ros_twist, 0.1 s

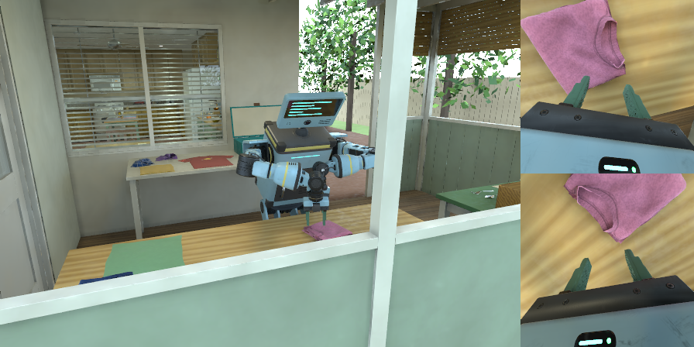R 498 -114 909, -8 7 -99, 42 91 3, 62. L 363 -42 912, 7 -14 -99, -43 -90 10, 61. Base. Camera 1791 -833 1547, -91 32 -26, 34 94 -2

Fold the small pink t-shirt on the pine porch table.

right_twist: {linear: {x: -0.006, y: 0.014, z: 0.005}, angular: {x: 0.09, y: 0.00, z: -0.58}}
right_gripper: {position: 0.062}
left_twist: {linear: {x: 0.029, y: 0.080, z: 0.007}, angular: {x: -0.01, y: -0.10, z: -0.64}}
left_gripper: {position: 0.061}
cmd_vel: {linear: {x: 0.000, y: 0.000}, angular: {z: 0.00}}
